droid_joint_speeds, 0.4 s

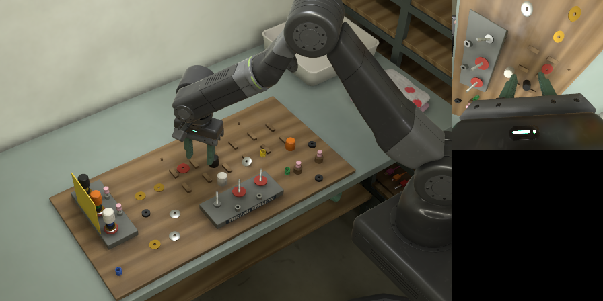R joints -41 51 77 0 53 98, 522 321 875, 0 0 -100, 84 55 -1, 45. Torso joints 465. Base. Camera -524 936 2091, 59 -39 -70, -55 -83 0

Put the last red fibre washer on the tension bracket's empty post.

[0.07, 0.33, -0.46, -0.02, 0.13, 0.43, 0.59, 0.000, 0.000, 0.000, 0.000]
